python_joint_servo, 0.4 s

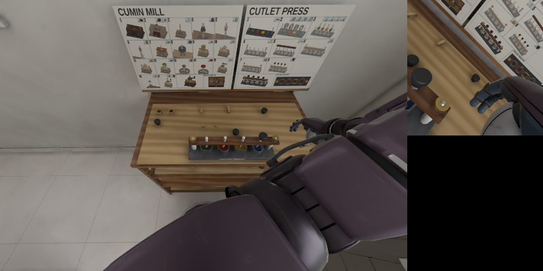R joints 5 139 -90 136 117 30 1, 167 -463 190, 0 0 -100, 89 -46 0, 54, tips 12 6 104, 20 73 105, 5 73 105, -9 34 55, -18 33 50. Torso joints 762. Base. Head -30 57. Camera 109 -36 609, 47 -27 -84, -50 -87 0
arm.servo_j([0.096, 2.427, -1.564, 2.370, 2.041, 0.530, 0.010])
arm.gripper.move(0.054)
arm.move_thumb(0.012, 0.006, 0.104)
arm.move_index(0.020, 0.073, 0.105)
arm.move_middle(0.005, 0.073, 0.105)
arm.move_ring(-0.009, 0.034, 0.055)
arm.move_little(-0.018, 0.033, 0.050)
torso.move(0.762)
base.move(0.000, 0.000, 0.000)
head.move(-0.520, 0.999)

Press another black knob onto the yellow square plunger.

arm.servo_j([0.034, 2.226, -1.268, 2.057, 2.037, 0.317, 0.076])
arm.gripper.move(0.055)
arm.move_thumb(0.012, 0.005, 0.104)
arm.move_index(0.020, 0.074, 0.105)
arm.move_middle(0.005, 0.074, 0.105)
arm.move_little(-0.018, 0.033, 0.049)
